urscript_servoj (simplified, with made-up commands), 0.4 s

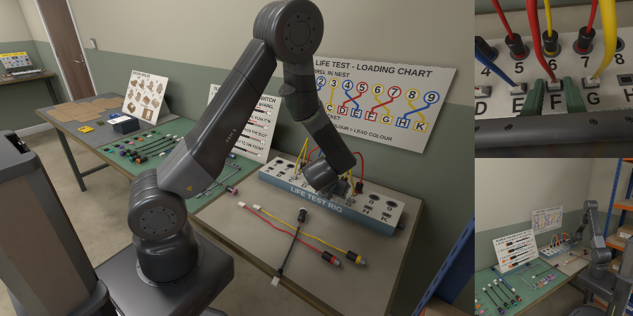R joints 32 48 93 101 21 -125, 587 -222 66, 73 -4 -69, -3 -100 3, 27. Torso joints 466. Base. Camera -144 -414 605, 65 56 -51, 65 -76 -2
servoj([0.5589, 0.8354, 1.6317, 1.7658, 0.3672, -2.1835])
rq_move(192)
set_torso([0.466])
set_base([0.000, 0.000, 0.0000])

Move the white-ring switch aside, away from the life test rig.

servoj([0.5838, 0.6862, 1.7249, 1.5955, 0.3770, -2.0210])
rq_move(172)
set_base([0.000, 0.000, 0.0001])
